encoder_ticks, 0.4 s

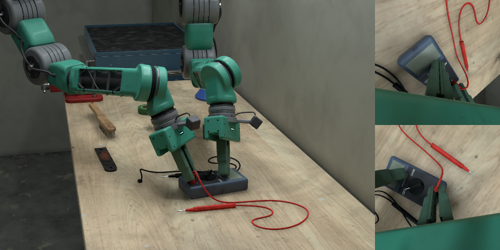R joints -35 -15 45 68 162 85 -39, 440 110 38, 30 35 -89, 76 -65 0, 8. L joints -6 -19 3 119 154 92 30, 422 189 32, 44 -7 -90, 70 -61 39, 0. Torso joints 417. Camera 1702 -193 609, -92 21 -32, 22 97 0
1644,1877,2558,2818,3896,3010,1603,8,1984,1836,2080,3400,3803,3091,2391,0,417

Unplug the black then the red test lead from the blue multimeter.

1643,1862,2593,2848,3870,3071,1586,0,1982,1832,2068,3385,3805,3075,2400,0,416
